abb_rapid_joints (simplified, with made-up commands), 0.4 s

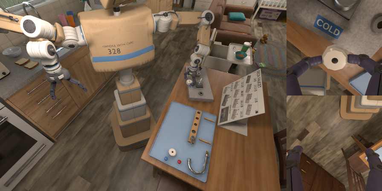R joints 150 49 -128 127 -77 35 69, 296 -336 1164, 0 0 -100, 0 100 0, 126, tips 0 -74 146, 0 74 147. L joints 70 89 -115 116 -47 -19 -65, 175 487 845, 1 0 -100, 100 10 1, 41, tips 0 31 130, 0 -27 130. Torso joints 593. Base. Camera 845 -133 1663, -62 20 -76, 33 94 -2
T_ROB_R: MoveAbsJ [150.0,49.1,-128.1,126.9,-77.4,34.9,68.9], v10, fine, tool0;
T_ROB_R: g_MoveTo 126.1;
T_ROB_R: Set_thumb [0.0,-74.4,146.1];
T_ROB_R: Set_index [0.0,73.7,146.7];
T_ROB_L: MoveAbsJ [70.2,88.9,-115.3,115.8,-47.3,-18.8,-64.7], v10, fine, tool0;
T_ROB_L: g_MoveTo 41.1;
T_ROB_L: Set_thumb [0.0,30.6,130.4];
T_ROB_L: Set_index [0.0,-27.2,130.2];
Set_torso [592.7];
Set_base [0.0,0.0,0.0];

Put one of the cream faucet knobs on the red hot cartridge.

T_ROB_R: MoveAbsJ [149.9,49.0,-128.1,126.8,-77.4,34.8,68.9], v10, fine, tool0;
T_ROB_R: Set_index [0.0,73.6,146.8];
T_ROB_L: MoveAbsJ [67.9,106.3,-113.6,112.0,-45.1,-9.2,-82.2], v300, fine, tool0;
T_ROB_L: g_MoveTo 26.5;
T_ROB_L: Set_thumb [0.0,26.4,129.3];
T_ROB_L: Set_index [0.0,-20.9,128.3];
